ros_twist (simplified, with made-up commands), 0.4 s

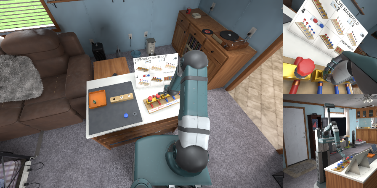R 587 -43 891, 0 0 -100, 99 -11 0, 8, tips 15 35 124, 24 58 126, 6 58 126. Base. Head 0 56. Camera 11 173 1744, 56 0 -83, 0 -100 0

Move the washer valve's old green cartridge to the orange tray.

twist: {linear: {x: 0.001, y: 0.000, z: 0.021}, angular: {x: 0.00, y: 0.00, z: 0.00}}
gripper: {position: 0.000}
thumb: {thumb_x: 0.003, thumb_y: 0.012, thumb_z: -0.004}
index: {index_x: -0.001, index_y: -0.007, index_z: -0.003}
middle: {middle_x: 0.000, middle_y: -0.011, middle_z: -0.004}
cmd_vel: {linear: {x: 0.000, y: 0.000}, angular: {z: 0.000}}
head: {pan: 0.00, tilt: 0.00}
